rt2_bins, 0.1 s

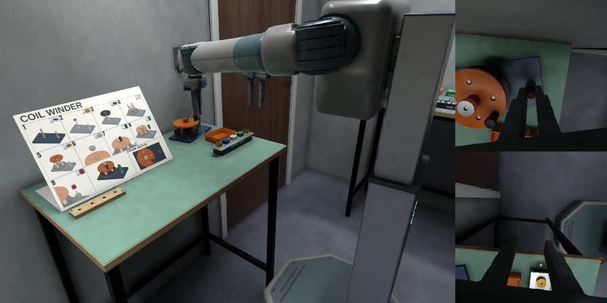R 510 -195 125, 0 0 -100, -99 11 0, 45. L 738 -51 82, 0 0 -100, 19 -98 0, 15. Base. Camera -195 936 514, 55 -72 -43, -80 -60 -3

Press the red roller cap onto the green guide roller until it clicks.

0 128 128 128 128 128 128 164 128 128 126 128 128 128 255 128 128 128
